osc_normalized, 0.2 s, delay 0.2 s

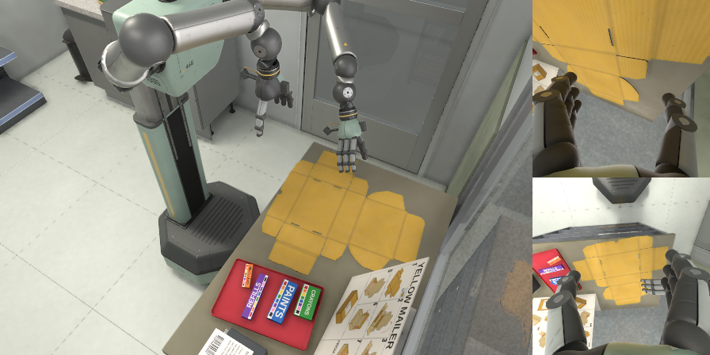R 432 -63 1168, 3 3 -100, -2 100 3, 124, tips 0 -72 145, 23 70 147, 0 70 147, -23 70 147. L 659 104 935, 47 -39 -79, 11 92 -38, 124, tips 0 72 145, 23 -70 147, 0 -70 147, -23 -70 147. Base. Camera 888 -810 1934, -35 54 -77, 86 52 -3

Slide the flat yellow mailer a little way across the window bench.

[0.138, -0.090, -0.140, 0.063, -0.062, 0.024, -0.52, 0.000, 0.022, -0.002, 0.000, -0.045, -0.003, 0.000, -0.045, -0.003, 0.000, -0.045, -0.003, -0.004, 0.003, -0.010, 0.000, 0.000, 0.000, -0.65, 0.000, -0.025, 0.010, 0.000, 0.001, 0.004, 0.000, 0.001, 0.004, 0.000, 0.001, 0.004, 0.000, 0.000, 0.000]
